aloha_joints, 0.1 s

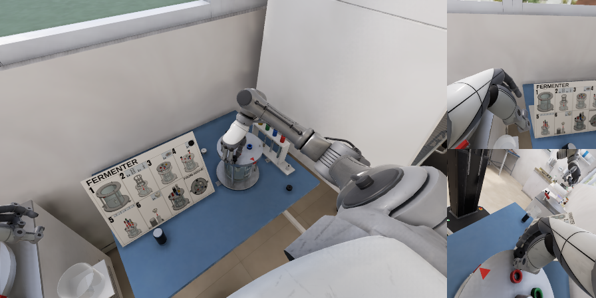R joints 21 45 -12 90 86 -97 -80, 540 -379 969, 0 0 -100, -19 98 0, 24, tips 15 31 134, 25 71 135, 7 70 135, -10 44 71. L joints 50 80 -85 134 4 -42 132, 538 203 1123, 12 -56 -82, -98 -21 0, 18, tips 16 -27 122, 18 -75 123, 7 -47 80, -11 -43 71. Torso joints 920. Base. Head -34 48. Camera 121 -44 1617, 55 -37 -75, -56 -83 0
[0.872, 1.398, -1.490, 2.345, 0.067, -0.725, 2.308, 0.17, 0.016, -0.027, 0.122, 0.018, -0.075, 0.123, 0.007, -0.047, 0.080, -0.011, -0.043, 0.071, 0.369, 0.787, -0.205, 1.575, 1.497, -1.691, -1.393, 0.23, 0.015, 0.031, 0.134, 0.025, 0.071, 0.135, 0.007, 0.070, 0.135, -0.010, 0.044, 0.071, 0.920, 0.000, 0.000, 0.000, -0.592, 0.838]

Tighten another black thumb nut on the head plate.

[0.872, 1.398, -1.490, 2.345, 0.067, -0.726, 2.308, 0.17, 0.016, -0.027, 0.122, 0.018, -0.075, 0.123, 0.007, -0.047, 0.080, -0.011, -0.044, 0.071, 0.363, 0.786, -0.200, 1.581, 1.493, -1.682, -1.375, 0.20, 0.016, 0.035, 0.133, 0.025, 0.069, 0.135, 0.007, 0.068, 0.135, -0.011, 0.044, 0.071, 0.920, 0.000, 0.000, 0.000, -0.591, 0.838]
